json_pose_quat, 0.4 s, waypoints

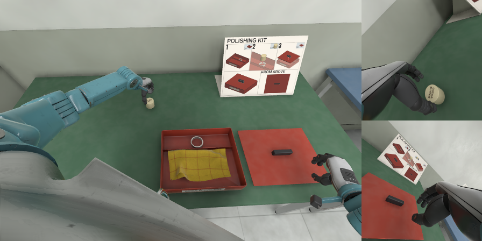R 468 -281 142, 37 3 -93, 92 7 37, 28, tips 15 25 124, 24 68 125, 6 68 125. L 549 455 71, 0 0 -100, -97 -25 0, 73, tips 15 -3 124, 21 -90 126, 4 -90 126. Base. Camera 95 33 675, 52 27 -81, 46 -89 0
{"right": {"position": [0.468, -0.281, 0.142], "rotation": [0.128, 0.666, 0.722, 0.140], "gripper": 0.028, "thumb": [0.015, 0.025, 0.124], "index": [0.024, 0.068, 0.125], "middle": [0.006, 0.068, 0.125]}, "left": {"position": [0.549, 0.455, 0.071], "rotation": [0.000, -0.792, 0.611, 0.000], "gripper": 0.073, "thumb": [0.015, -0.003, 0.124], "index": [0.021, -0.090, 0.126], "middle": [0.004, -0.090, 0.126]}, "base": [0.000, 0.000, 0.000]}

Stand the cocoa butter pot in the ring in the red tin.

{"right": {"thumb": [0.015, 0.025, 0.125], "index": [0.024, 0.069, 0.126]}, "left": {"position": [0.548, 0.455, 0.066], "rotation": [0.001, -0.792, 0.611, 0.000], "gripper": 0.067, "thumb": [0.015, -0.008, 0.124], "index": [0.021, -0.086, 0.126], "middle": [0.004, -0.085, 0.126]}}
